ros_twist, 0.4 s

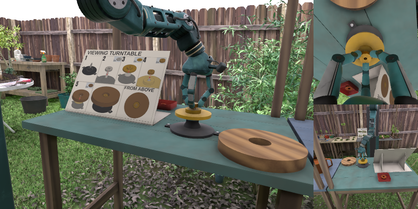R 479 -165 98, -2 4 -100, -52 85 4, 27, tips 0 -21 154, 18 11 154, -19 11 153. Base. Camera -187 -343 239, 88 41 -22, 43 -90 3

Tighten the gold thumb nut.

twist: {linear: {x: -0.001, y: 0.000, z: 0.000}, angular: {x: 0.01, y: 0.01, z: -1.97}}
gripper: {position: 0.009}
thumb: {thumb_x: 0.000, thumb_y: 0.053, thumb_z: -0.031}
index: {index_x: -0.062, index_y: -0.035, index_z: -0.045}
middle: {middle_x: 0.063, middle_y: -0.037, middle_z: -0.046}
cmd_vel: {linear: {x: 0.000, y: 0.000}, angular: {z: 0.000}}
